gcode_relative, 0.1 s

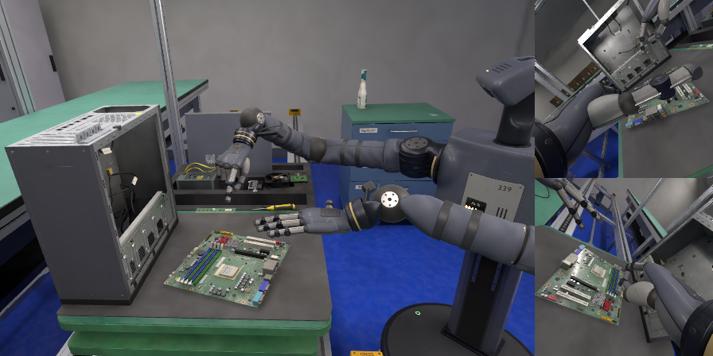R 576 -474 146, 20 8 -98, 90 38 21, 0, tips 33 78 94, 29 110 121, 5 40 64, -10 37 59, -22 38 55. L 601 -219 110, 31 -35 -89, -58 67 -46, 96, tips 123 -11 37, 22 -108 123, 4 -153 102, -18 -145 98, -39 -125 83. Camera 1051 216 553, -60 -70 -40, -75 66 -4

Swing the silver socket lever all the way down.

M2
